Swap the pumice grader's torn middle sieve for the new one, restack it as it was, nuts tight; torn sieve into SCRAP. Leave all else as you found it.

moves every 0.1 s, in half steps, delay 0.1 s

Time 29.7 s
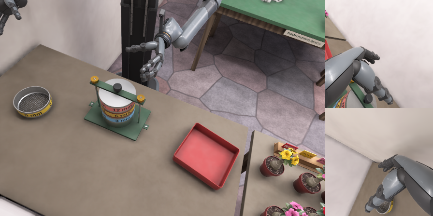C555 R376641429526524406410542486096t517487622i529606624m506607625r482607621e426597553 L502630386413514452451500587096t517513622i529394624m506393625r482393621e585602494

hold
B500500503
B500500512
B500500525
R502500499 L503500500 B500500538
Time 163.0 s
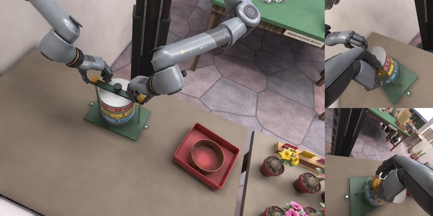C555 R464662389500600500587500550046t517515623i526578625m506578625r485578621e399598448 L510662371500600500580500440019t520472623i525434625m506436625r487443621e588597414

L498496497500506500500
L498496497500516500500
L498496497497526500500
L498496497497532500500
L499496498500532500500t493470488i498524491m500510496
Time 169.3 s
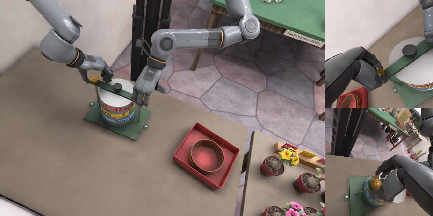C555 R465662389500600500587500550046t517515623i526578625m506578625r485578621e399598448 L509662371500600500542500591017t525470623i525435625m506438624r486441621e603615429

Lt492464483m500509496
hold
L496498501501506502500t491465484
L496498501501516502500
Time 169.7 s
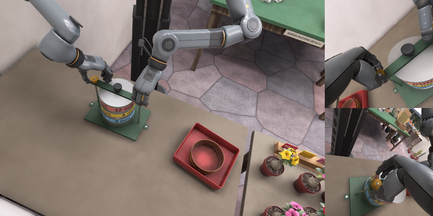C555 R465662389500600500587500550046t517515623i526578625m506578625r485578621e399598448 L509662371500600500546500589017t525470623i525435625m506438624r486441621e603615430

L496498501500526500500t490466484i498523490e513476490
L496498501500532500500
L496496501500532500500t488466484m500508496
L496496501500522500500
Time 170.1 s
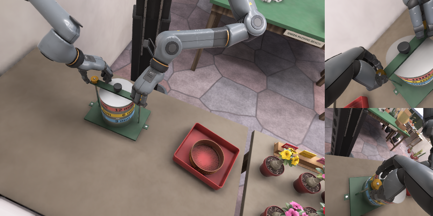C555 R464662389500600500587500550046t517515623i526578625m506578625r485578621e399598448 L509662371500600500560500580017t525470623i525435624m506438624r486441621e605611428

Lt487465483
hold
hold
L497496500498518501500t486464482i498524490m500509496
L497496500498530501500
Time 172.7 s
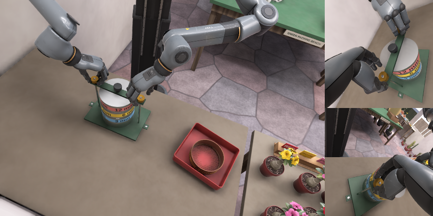C555 R463662390500600500595500533019t512527623i525560624m506565625r487556621e397597453 L509658371500600499591500542045t518484624i526422625m506422625r485422621e609599423

R504500499500538500500t511534486i499483493 L501500502501510502500
R504500499500538500500t510532488i499484494m500486495
R504500499498540501500t510531489i499485494 L503498500500500500500
R504500499498540501500t509530490m500487495
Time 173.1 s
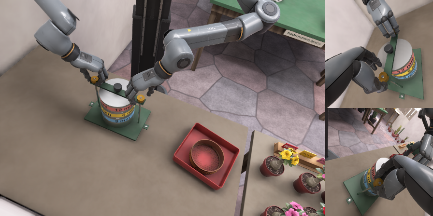C555 R464662390500600501600500504019t513527623i525560624m506565625r487556621e394594458 L509658371500600500595500530046t517484624i526422625m506422625r485422621e608596422

R503500500500538500500t508529490i499486495 L500500500
R503500500499538498500t508529490i499487495m500488495
R503500500500538500500t508528490
R503500500500538500500
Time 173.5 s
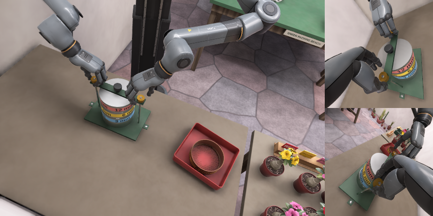C555 R464662389500600500597500475020t515526623i525560624m506564625r487556621e391591464 L509658371500600500595500530046t517484624i526422625m506422625r485422621e608596422

R503500500500540500500
R503502500500540500500t508530489i499485494
R503502500500538500500
R503502500498538501500
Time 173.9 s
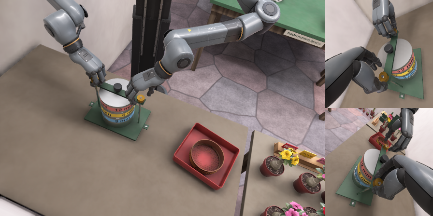C555 R464662389500600500586500448020t516526623i525561624m506564625r487556621e390589468 L509658371500600500595500530046t517484624i526422625m506422625r485422621e608596422

R503502500498540501500t507531489m500487495
R501502502500540500500
R501502502500538500500
R503502500500538500500
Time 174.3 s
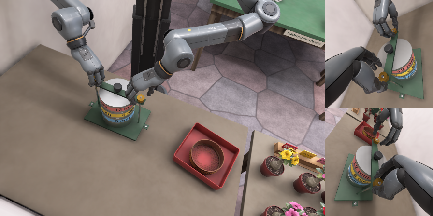C555 R464662389500600500567500426020t516527623i525561624m506564626r487556621e390593473 L509658371500600500595500530046t517484624i526422625m506422625r485422621e608596422

R502502499500540500500
R500502500500540500500
R500502500500540500500
R500502500501540502500
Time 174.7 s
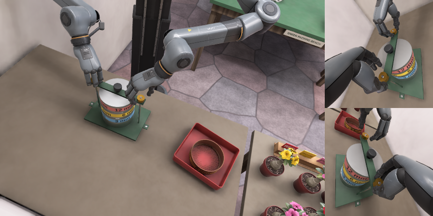C555 R464662389501600500543500410020t515527623i525561624m506565626r487556621e393603477 L509658371500600500595500530046t517484624i526422625m506422625r485422621e608596422

R500502500501540502500t509530489m500487494
R500502500498540501500
R500502500498536501500
R500502500501524502500
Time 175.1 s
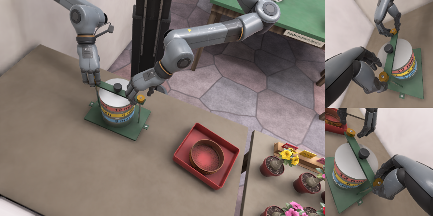C555 R464662388500600499515499401020t515527623i525561624m506565625r487556621e398613479 L509658371500600500595500530046t517484624i526422625m506422625r485422621e608596422

Rt510531489m500486494
hold
hold
R501502502500516500500
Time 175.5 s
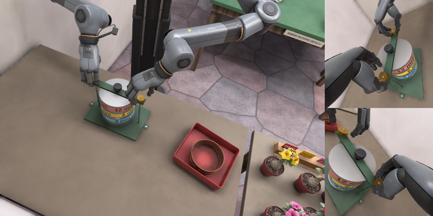C555 R464662388500600500506500400020t516527623i525561624m506565625r487556621e400616479 L509658371500600500595500530046t517484624i526422625m506422625r485422621e608596422

R500502500500532500500
R500502500500536500500
R500502500500536500500
R500502500500538500500
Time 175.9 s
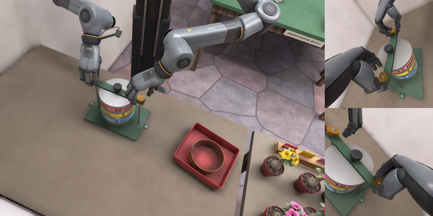C555 R464662388500600500488500401020t516527623i525561624m506565625r487556621e404621478 L509658371500600500595500530046t517484624i526422625m506422625r485422621e608596422

R500502500500538500500
R500502500501538502500
R500502500501538502500
R500502500500536500500
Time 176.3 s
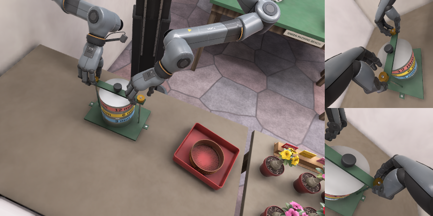C555 R464662388500600500462500408020t516527623i525561624m506565625r487556621e411628475 L509658371500600500595500530046t517484624i526422625m506422625r485422621e608596422

R500502500500536500500
R498502501500538500500
R498502501500538500500
R500502500501538502500
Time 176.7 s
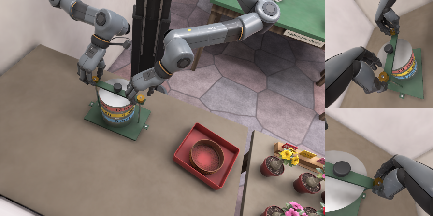C555 R464662388501600500438500421020t517527623i525562624m506565625r487556621e418634472 L509658371500600500595500530046t517484624i526422625m506422625r485422621e608596422

R500502500501538502500e534518475
R498502501500536500500
R499502498500536500500e559530494
R500502497500536500500e617552522
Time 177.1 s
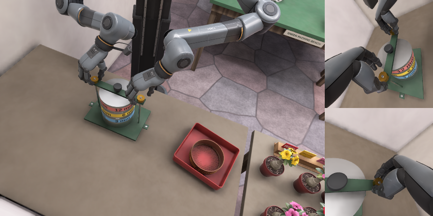C555 R464662388500600500419500441020t517527623i525562624m506565625r487556621e426638468 L509658371500600500595500530046t517484624i526422625m506422625r485422621e608596422

R498504501500534500500e636548530
R498504501501524502500e588524517
hold
hold
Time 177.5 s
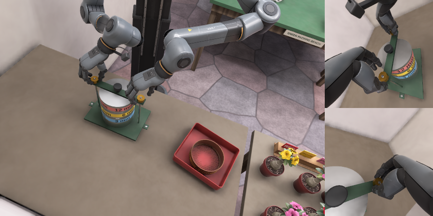C555 R464662388501600500408500460020t517527623i525562624m506565625r487556621e448647472 L509658371500600500595500530046t517484624i526422625m506422625r485422621e608596422

hold
Rt506527490i499484494m500487494
Rt503513497i499493498m500494498
Rt500499500i500501500m500500501
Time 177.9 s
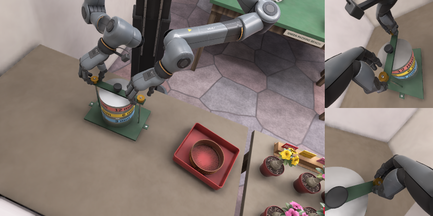C555 R464662388500600500408500461020t517527623i525562624m506565625r487556621e449647472 L509658371500600500595500530046t517484624i526422625m506422625r485422621e608596422

Rm500501500r500501500
Rt501499500i500502500m500502500r500502500
Rt501499500i500502500m500502500r500503500
Rt501497500i500504500m500504500r500505500
R498502501t501492500i501511500m500510500r499513500
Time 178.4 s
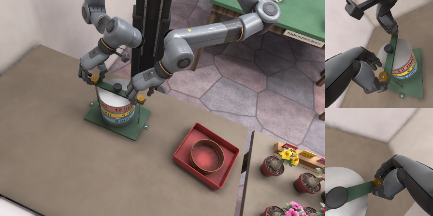C555 R464662388500600500408500461024t516525624i525564624m506567625r486558621e449647472 L509658371500600500595500530046t517484624i526422625m506422625r485422621e608596422

Rt501487500i502517500m500515499r498518500
Rt501487500m500510499
Rt500496500i500505500m500503500r499509500
Rt500501500i500499500
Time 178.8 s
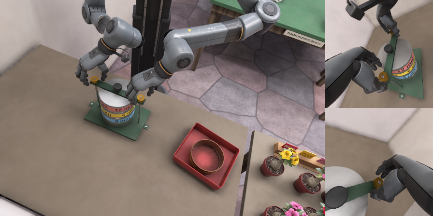C555 R464662388500600500408500461049t517514624i526579625m506580624r485575621e449647472 L509658371500600500595500530046t517484624i526422625m506422625r485422621e608596422

Rm500498500
Rt500502500
R500498500
R500488500500488500500
R503476500500472500500e492500512
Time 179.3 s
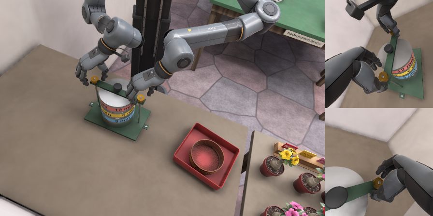C555 R464662388500600500408500460047t517515624i526578625m506578624r485578621e449647472 L509658371500600500595500530046t517484624i526422625m506422625r485422621e608596422

R501480502500448500500e483500534
R500490500500420500500
R498498501500406500500
R498500501500404500500
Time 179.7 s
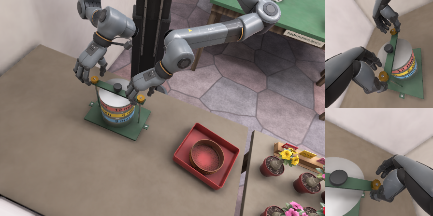C555 R464658387500600500437500423047t517515624i526578625m506578624r485578621e442646479 L509658371500600500595500530046t517484624i526422625m506422625r485422621e608596422

R500500500500402497500
R503498500500402497500e408452529
R503498500500402500500
R500498500500402500500
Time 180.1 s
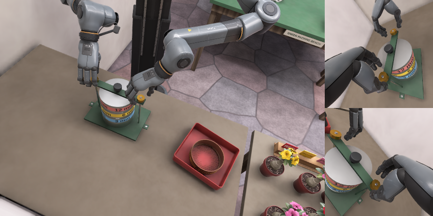C555 R464658388499600500506500400047t517515624i526578625m506578624r485578621e423638487 L509658371500600500595500530046t517484624i526422625m506422625r485422621e608596422

R500498500500402497500
R500498500500402497500e434438465
R499498498500402497500
R498498497502404499500e466456435
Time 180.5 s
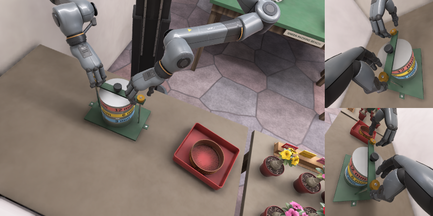C555 R464658388499600500573500431047t517515624i526578625m506578624r485578621e406625483 L509658371500600500595500530046t517484624i526422625m506422625r485422621e608596422

R498498497502404499500
R499498498502402499500
R499496498502402499500
R500498500502404499500
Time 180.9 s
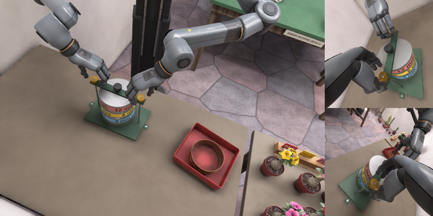C555 R464659388499600499600501498047t517515624i526578625m506578624r485578621e402616467 L509658371500600500595500530046t517484624i526422625m506422625r485422621e608596422

R500508503503422500500
R502520506503446500500e515494455
R502518506502470499500
hold
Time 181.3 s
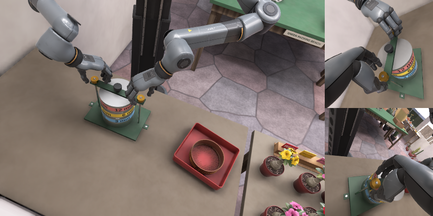C555 R464661388500600500587500549047t517515624i526578625m506578624r485578621e405614453 L509658371500600500595500530046t517484624i526422625m506422625r485422621e608596422

hold
R498500501
Rt500501500i500499500m500499500r500499500
R500502503t500507500i499494500m500494500r501493500
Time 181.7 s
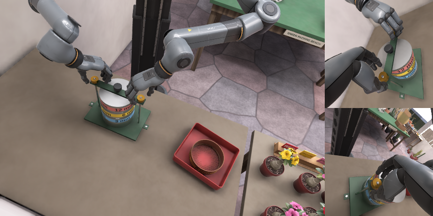C555 R464662389501600500587499550047t517515624i526578625m506578624r485578621e406614452 L509658371500600500595500530046t517484624i526422625m506422625r485422621e608596422

R498504507t500512500i499488500m500488500r501488500
R497504505t500511500i499488500m500488500r501488500
Rt500511500i499488500m500488500r501488500
Rt500504499i500499500m500501500r500497500
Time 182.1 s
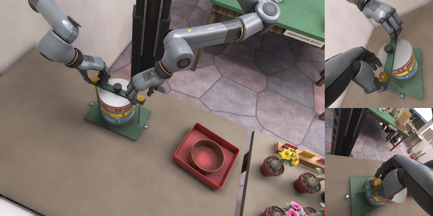C555 R464662390501600500587500550026t517524624i525567625m506566625r486566621e405614453 L509658371500600500595500530046t517484624i526422625m506422625r485422621e608596422

R501500502t502516495i500495497m500500498
Rt504531487i499488494m500495496
Rt505537483i499483493m500491496
Rt504534484
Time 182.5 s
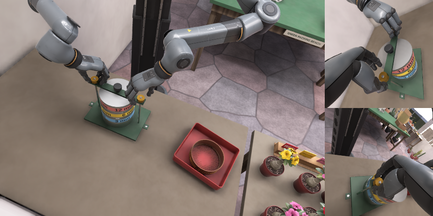C555 R463663389500600500587500550020t517529622i525563623m506567624r486564621e405614453 L508658371500600500595500530046t517484624i526422625m506422625r485422621e608596422

Rt505536484i498481493m500487496r500496500
R508498504500510500500m500486496
R508498504500526500500
R507498502500536500500t506537483
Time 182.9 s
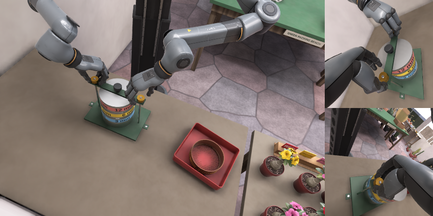C555 R463663389500600500589500545019t515529623i525562623m506566624r486561621e405614454 L508658371500600500595500530046t517484624i526422625m506422625r485422621e608596422

R507498502500538500500
R508498501500538500500
R510498500500538500500t511537483m500486494
R509498498498540501500
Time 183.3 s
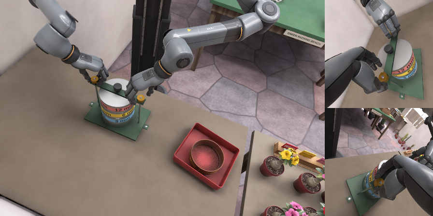C555 R463663390500600500598500518019t510529622i525560623m506567625r486561621e402615461 L508658371500600500595500530046t517484624i526422625m506422625r485422621e608596422

R509498498498540501500t514538483i499485494
R508498497499528498500
R508498497499512498500t515538483
hold
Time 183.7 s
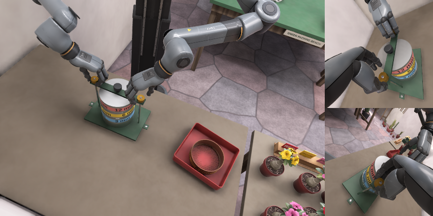C555 R463662390500600500600500496019t510529622i525560623m506567624r486561621e401615467 L508658371500600500595500530046t517484624i526422625m506422625r485422621e608596422

hold
R508498497500518500500t515538482m500485494
R508500497500536500500
R508500497500542500500
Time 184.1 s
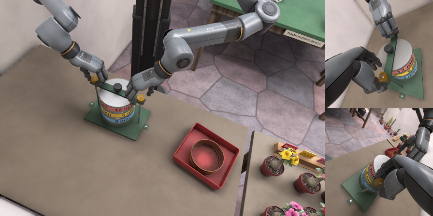C555 R463662390500600500599500488019t512528622i525560623m506567624r486561621e401615468 L508658371500600500595500530046t517484624i526422625m506422625r485422621e608596422

R508500497500538500500
R506500495499524498500t517539482
hold
R505498493500506500500
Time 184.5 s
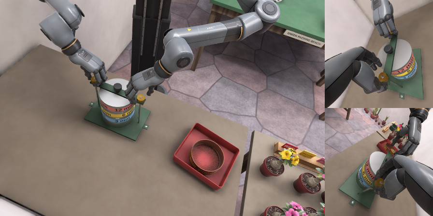C555 R464662390500600500595500468019t511528622i525559623m506567624r486561621e400616474 L508658371500600500595500530046t517484624i526422625m506422625r485422621e608596422

Rt517542480i499483494m500482494r500498500
Rt512539481m500481494r500497500
R504498492497504500500
R502500493498514501500t509538482m500481493r500497500
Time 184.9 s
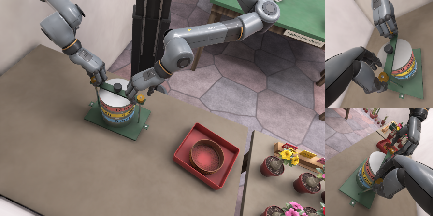C555 R464662390500600500594500467015t519530623i524557623m506566625r486559621e400616474 L509658371500600500595500530046t517484624i526422625m506422625r485422621e608596422

R502500493500526500500t509536484i499486494m500482493
R502500493500532500500t509534486i499488495m500483493
R501500492498532501500t510532487i499491496m500484494
R501500492498522501500t511530488i499493497
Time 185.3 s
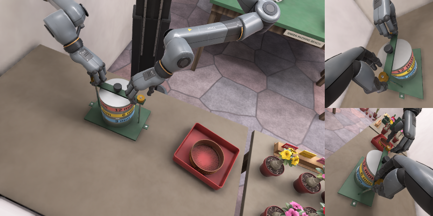C555 R464662390500600500588500452015t516529623i524556623m506566625r487556621e400617477 L509658371500600500595500530046t517484624i526422625m506422625r485422621e608596422

Rt511529489i499494498m500485494
Ri499495498
Rt512528490i500496498
Rt509521494i500497499m500489496
R498500491t503507499i500499500m500496499
Rt500499500i500501500m500501500r500501500
Rr500502500
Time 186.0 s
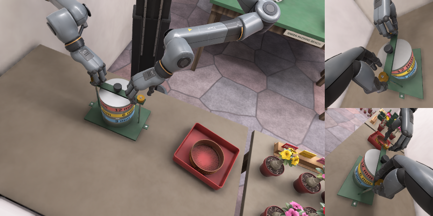C555 R465662390500600500585500448017t515527624i524555623m506566625r487556621e401617479 L509657371500600500595500530046t517484624i526422625m506422625r485422621e608596422

Rt501499499i500503500m500502500r500503500
Rt501499499i500504500m500503500r500503500
Rt501495499i501510501m500506500r499507500
Rt501491500i502519502m500513500r499515500
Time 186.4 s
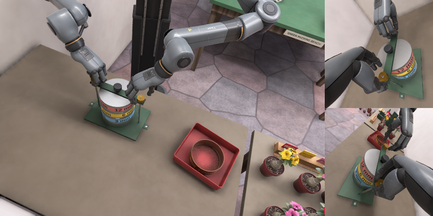C555 R465662391500600500585500447021t515525623i524557622m506568625r486559621e401618479 L509658371500600500595500530046t517484624i526422625m506422625r485422621e608596422

Rt501490501i502526502m500517500r499513500
Ri502517501m500509500r499511500
Rt501497500i501505500m500501500r499507500
Rm500497500
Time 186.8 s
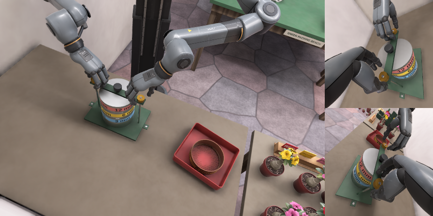C555 R464662389500600500584500446050t516515624i527581624m506582624r485574621e401618479 L509658371500600500595500530046t517484624i526422625m506422625r485422621e608596422

Ri500497500
R500498500m500497500
Rm500498500
hold
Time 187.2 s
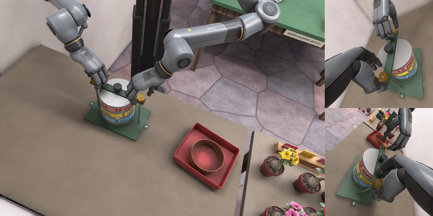C555 R464662389500600500584500446046t517516623i526578624m506579625r485578621e401618479 L509658371500600500595500530046t517484624i526422625m506422625r485422621e608596422

R500498500
hold
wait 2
R500502500t500505500i500495500m500494500r501494500
R502504499t500511500i499490500m500489500r501489500
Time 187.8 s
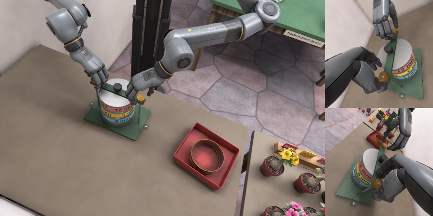C555 R464662389500600500584500446046t517515623i526578624m506578625r485578621e401618479 L509658371500600500595500530046t517484624i526422625m506422625r485422621e608596422

Rt500511500i499489500m500488500r501488500
R500500500t500510500i499489500m500488500r501488500
Rt500500501i499490500m500495500r500495500
Rt500496500i500496500r500495500
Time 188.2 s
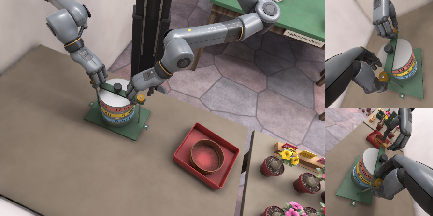C555 R464662389500600500584500446025t517525624i525567624m506566625r486565621e401618479 L509658371500600500595500530046t517484624i526422625m506422625r485422621e608596422

Rt500500499i500498500m500498499r500497500
Rt501517496i500494498m500494498r500496500
Rt503533489i499485494m500490496
R500500500500502500500t505542482i498480491m500486494
